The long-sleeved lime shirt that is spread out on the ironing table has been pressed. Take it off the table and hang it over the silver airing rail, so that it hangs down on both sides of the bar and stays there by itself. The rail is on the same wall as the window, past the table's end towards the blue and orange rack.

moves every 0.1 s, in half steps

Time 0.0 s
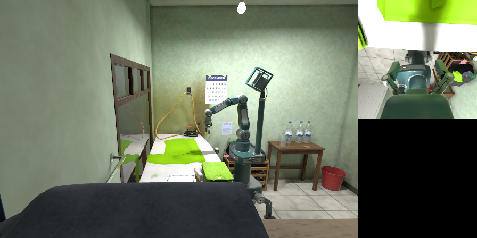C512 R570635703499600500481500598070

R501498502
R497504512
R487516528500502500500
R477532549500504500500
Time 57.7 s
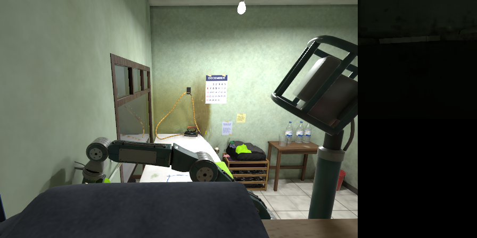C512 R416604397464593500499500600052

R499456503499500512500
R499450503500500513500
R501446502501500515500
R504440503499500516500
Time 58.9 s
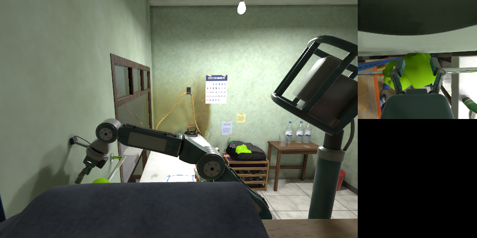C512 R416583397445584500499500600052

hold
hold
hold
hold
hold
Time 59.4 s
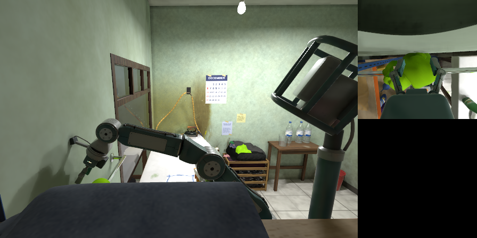C512 R416583397445584500499500600052

R514476502499500503518
R528452502
R547432501
R563432502
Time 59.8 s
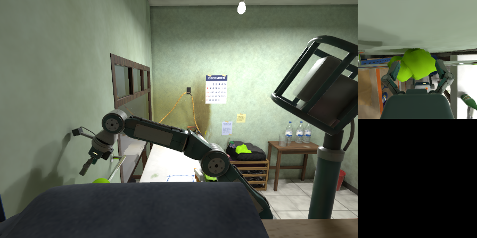C512 R423573397444583499499500600070

R586446503499500494500
R597470504500500487500
R604484503500500482500
R606488504501500479500
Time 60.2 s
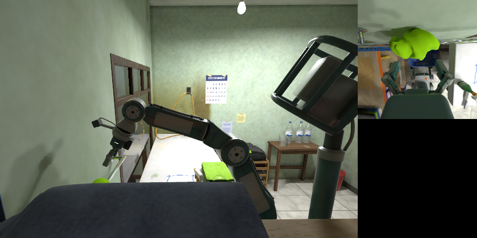C512 R443567397452588500499500600070

R608490503501500479500
R608490503499500480500
R606490504498500479500
R602490504500500478500
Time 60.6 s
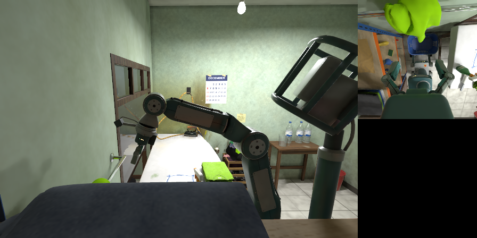C512 R466566398466594499499500600070

R589492504500500482500
R565494502500500487500
R537496502
hold
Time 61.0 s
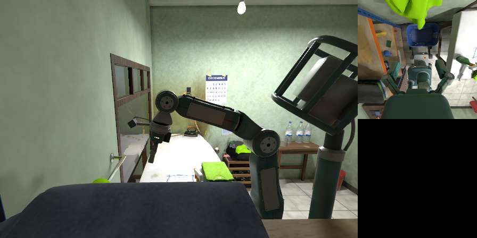C512 R477565398473596500499500600070

hold
hold
hold
hold
R501496502
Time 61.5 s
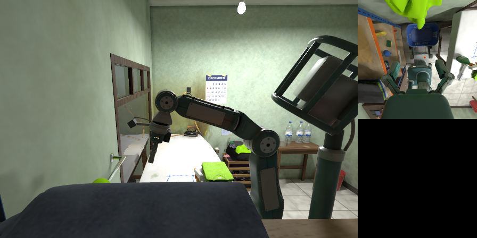C512 R477565398473596500499500600070

hold
hold
hold
hold
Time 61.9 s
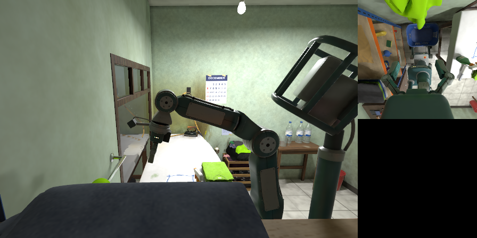C512 R477565398473596500499500600070

hold
hold
hold
hold
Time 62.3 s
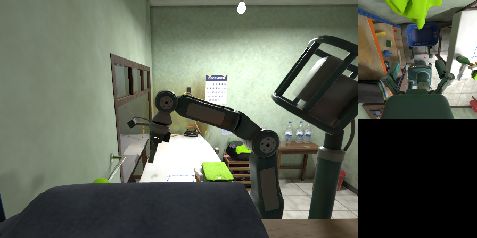C512 R477565398473596500499500600070

done
